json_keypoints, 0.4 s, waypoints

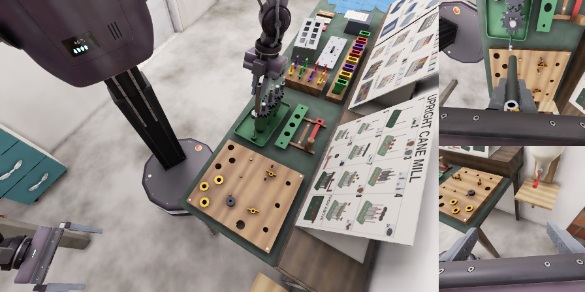R 461 -283 213, 47 67 -57, 82 -57 0, 110. L 316 339 275, 10 -21 -97, 92 39 1, 17. Base. Camera 680 18 766, -47 20 -86, 53 84 -9
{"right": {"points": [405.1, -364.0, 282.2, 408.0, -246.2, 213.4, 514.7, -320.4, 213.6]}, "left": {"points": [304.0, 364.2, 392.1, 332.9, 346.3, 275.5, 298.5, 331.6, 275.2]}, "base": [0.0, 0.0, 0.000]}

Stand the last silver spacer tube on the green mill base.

{"right": {"points": [406.1, -363.9, 281.8, 409.0, -246.0, 213.0, 515.7, -320.3, 213.1]}, "left": {"points": [294.2, 370.6, 385.3, 318.0, 349.6, 268.7, 291.6, 338.9, 268.7]}, "base": [0.1, -0.2, 0.000]}
